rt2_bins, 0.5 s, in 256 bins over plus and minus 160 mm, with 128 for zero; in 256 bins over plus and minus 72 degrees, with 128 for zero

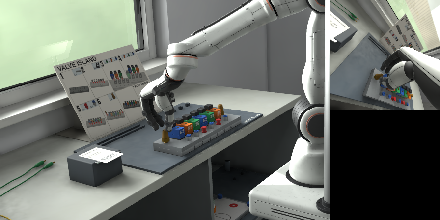R 507 149 101, 4 -26 -96, 99 -12 7, 23, tips 21 44 177, 34 89 178, 9 89 178, -14 57 93, -30 55 84. Base. Camera -564 1422 656, 61 -74 -29, -78 -62 -8

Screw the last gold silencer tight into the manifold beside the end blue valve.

0 127 126 126 133 137 170 212 128 128 128 128 128 128 128 128 128 128 128 128 128 128 128 128 128 128
